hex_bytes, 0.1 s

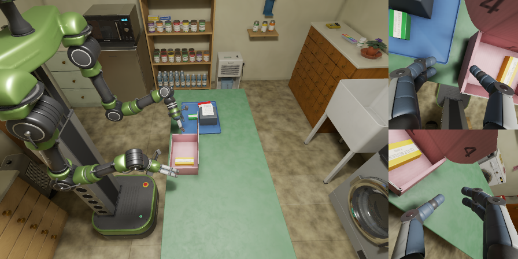R -115 893 510, 82 57 0, 50 -71 -50, 32, tips 0 -25 145, 12 24 147, -12 24 146. L -86 914 863, 31 95 3, 17 -2 -98, 64, tips 0 41 145, 12 -40 146, -12 -40 146. Base. Camera 1870, -1 74 67, 100 1 0

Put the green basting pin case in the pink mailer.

800800800800800800BF580080080080080080080080080089270A82E80E7B48007CD800800800800800800800800800800800800
